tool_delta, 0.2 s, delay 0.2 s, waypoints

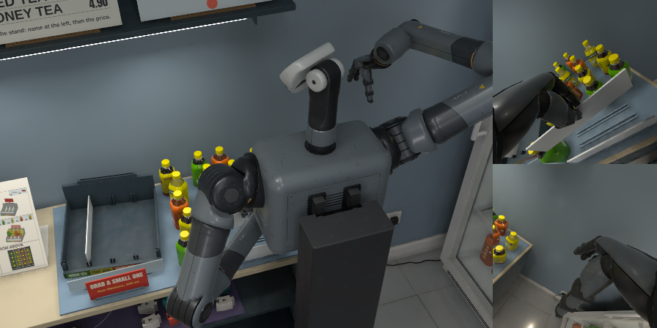R 315 979 1447, 0 100 0, -28 0 96, 96, tips 17 -13 122, 29 106 123, 6 107 125, -18 107 121. L -48 1275 1230, -1 100 6, 30 6 -95, 0, tips 17 -40 123, 24 -55 124, 6 -53 125, -13 -41 58. Camera 1476, -2 66 75, 100 3 0

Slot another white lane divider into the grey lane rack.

R500500501500500499500t500500500 L421451462500498469501t504474487i499513494m500514492r500500501
